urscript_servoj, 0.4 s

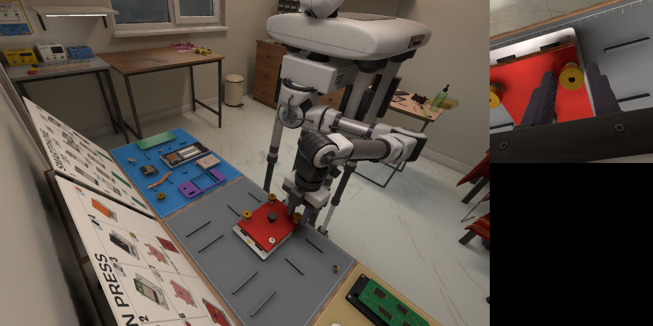R joints -104 92 76 125 81 101 161, 525 258 61, -1 0 -100, 5 100 0, 34. Torso joints 495. Base. Camera 940 442 556, -57 -55 -61, -73 68 7
servoj([-1.8126, 1.5983, 1.3305, 2.1787, 1.4091, 1.7615, 2.8068])
rq_move(176)
set_torso([0.495])
set_base([0.000, 0.000, 0.0000])

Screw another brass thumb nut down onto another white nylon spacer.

servoj([-1.8173, 1.6119, 1.3381, 2.1775, 1.4004, 1.7487, 2.6107])
rq_move(163)
set_base([0.000, 0.000, -0.0001])
